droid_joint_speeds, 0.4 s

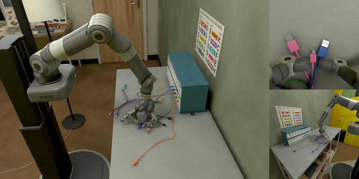R joints 21 56 24 104 140 -50 76, 550 -80 16, -12 -22 -97, -92 39 3, 14, tips 0 -20 158, 30 125 157, 0 17 160, -30 122 159. Torso joints 890. Base. Camera 510 -1015 893, 0 83 -55, 100 -4 -5

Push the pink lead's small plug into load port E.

[-0.01, 0.03, -0.02, -0.01, -0.04, 0.03, 0.01, 0.91, 0.000, 0.000, 0.000, 0.000, 0.000, 0.000, 0.000, 0.000, 0.000, 0.000, 0.000, 0.000, 0.000, 0.000, 0.000, 0.000]
